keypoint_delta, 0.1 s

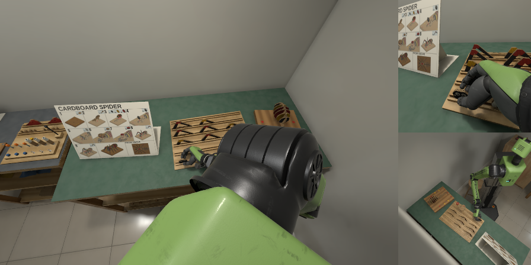R -74 741 298, -63 77 -11, -18 0 98, 20, tips 15 30 125, 23 65 125, 7 64 125, -10 41 66. Base. Head -52 58. Camera 787, 0 85 53, 100 0 0

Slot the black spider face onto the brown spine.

R500500500499500506501500495t500505500i500496500m500496500r500500500 B500500500 E500500
